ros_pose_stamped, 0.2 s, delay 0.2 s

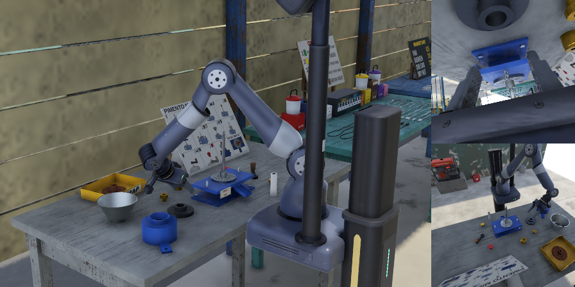R 477 107 92, 8 -70 -71, 99 10 1, 62. Base. Camera -799 1441 817, 62 -73 -29, -77 -64 -1
pose: {position: {x: 0.4766, y: 0.1069, z: 0.0921}, orientation: {x: 0.619, y: 0.685, z: -0.255, w: 0.287}}
gripper: {position: 0.0617}
base: {forward: 0.0000, left: 0.0000, turn_left: 0.000}

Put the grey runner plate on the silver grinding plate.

pose: {position: {x: 0.4776, y: 0.1674, z: 0.0829}, orientation: {x: 0.620, y: 0.685, z: -0.255, w: 0.286}}
base: {forward: 0.0001, left: 0.0002, turn_left: 0.000}
